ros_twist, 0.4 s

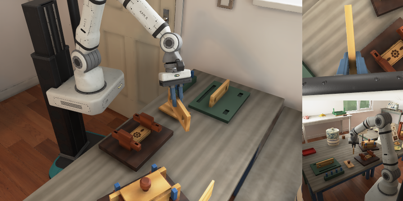R 571 -188 165, 25 -33 -91, -80 -60 -1, 14. Base. Camera 738 -939 723, -28 76 -58, 94 34 0

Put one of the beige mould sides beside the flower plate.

twist: {linear: {x: -0.053, y: -0.169, z: -0.066}, angular: {x: -0.02, y: 0.00, z: -1.14}}
gripper: {position: 0.000}
cmd_vel: {linear: {x: 0.000, y: 0.000}, angular: {z: 0.000}}
